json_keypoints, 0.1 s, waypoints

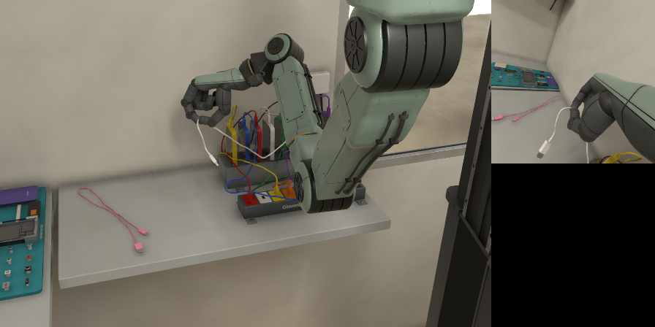R 371 -545 1070, 37 9 -92, 85 -42 30, 0, tips 21 50 127, 26 60 130, 8 54 76, -14 52 67. Camera 285 672 1612, -2 -88 -47, -100 2 -1
{"arm": {"points": [326.6, -555.9, 1180.7, 362.5, -541.3, 1066.7, 379.6, -549.7, 1072.8], "thumb": [20.7, 50.1, 127.0], "index": [25.6, 60.5, 129.6], "middle": [7.9, 53.6, 75.6], "ring": [-13.6, 51.8, 67.0]}}

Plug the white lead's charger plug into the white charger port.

{"arm": {"points": [336.8, -569.6, 1154.5, 387.0, -525.7, 1054.2, 402.5, -537.3, 1059.0], "thumb": [28.1, 76.6, 107.2], "index": [32.0, 35.0, 108.0], "middle": [7.9, 53.4, 76.2], "ring": [-13.6, 52.1, 67.9]}}
